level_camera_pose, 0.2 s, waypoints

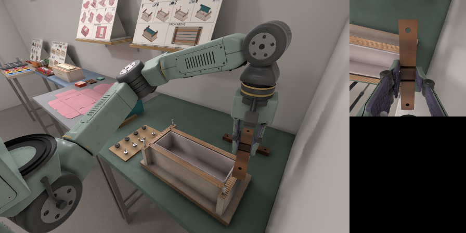R 165 303 316, 1 100 -1, 89 -2 -45, 27. Base. Camera 478, -3 54 84, 100 5 0
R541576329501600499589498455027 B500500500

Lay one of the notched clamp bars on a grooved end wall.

R536579323500600499578500437002
